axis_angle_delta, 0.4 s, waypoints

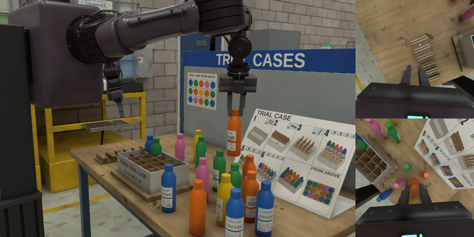R 474 -330 1121, 15 14 -98, 70 -72 0, 25. L 487 356 1018, 17 -11 -98, -57 -82 0, 18. Base. Camera -332 -934 1290, 66 72 -19, 74 -68 1

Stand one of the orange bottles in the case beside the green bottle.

right position: -2.5 14.8 0.9; rotation: 0.02 0.01 1.00 10.6; gripper: 1.9
left position: 0.0 0.1 0.0
base: 0.0 0.0 0.0
